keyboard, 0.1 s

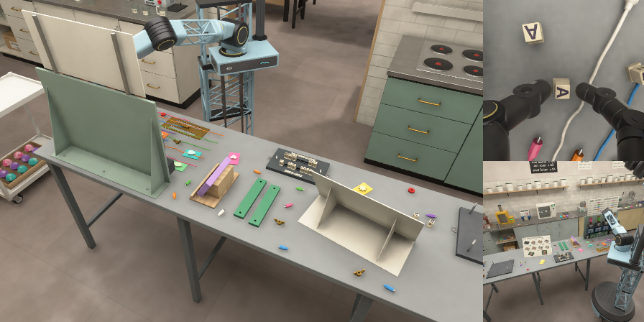R -801 1155 1583, -19 98 11, 11 -8 99, 27, tips 0 -26 176, 30 123 159, 0 24 178, -30 125 157. Base. Camera 1192, -1 66 75, 100 1 0

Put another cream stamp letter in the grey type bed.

> f1 x1
